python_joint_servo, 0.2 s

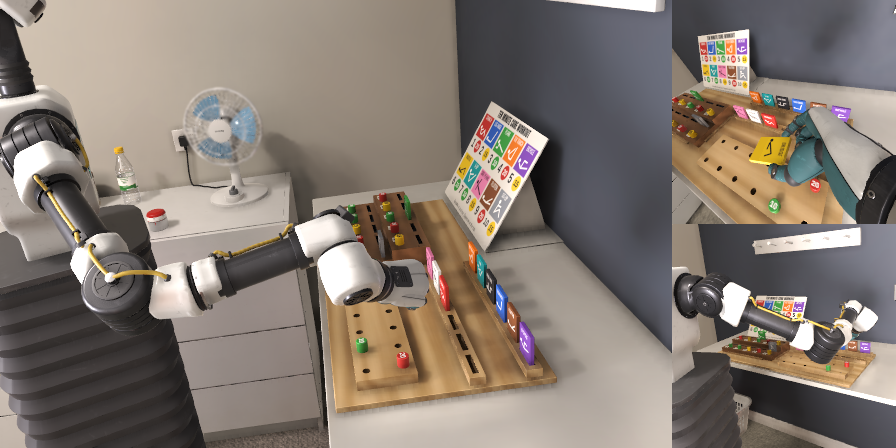R joints 16 58 78 97 -60 7, 506 -465 1052, 13 70 -70, 98 -18 0, 29, tips 16 16 124, 15 76 125, 6 45 63, -10 43 56, -22 42 51. Torso joints 457. Base. Camera 114 -1280 1574, 32 86 -39, 91 -39 -12
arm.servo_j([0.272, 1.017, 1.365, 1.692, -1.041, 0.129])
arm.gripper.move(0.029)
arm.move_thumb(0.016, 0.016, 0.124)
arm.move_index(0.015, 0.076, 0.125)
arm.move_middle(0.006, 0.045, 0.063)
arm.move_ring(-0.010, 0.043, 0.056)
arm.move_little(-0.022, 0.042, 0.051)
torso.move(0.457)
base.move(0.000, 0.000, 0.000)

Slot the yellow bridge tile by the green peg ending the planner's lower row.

arm.servo_j([0.271, 1.017, 1.366, 1.691, -1.041, 0.130])
arm.gripper.move(0.014)
arm.move_thumb(0.017, 0.028, 0.123)
arm.move_index(0.016, 0.064, 0.123)
arm.move_little(-0.021, 0.042, 0.050)
base.move(0.000, 0.000, 0.109)
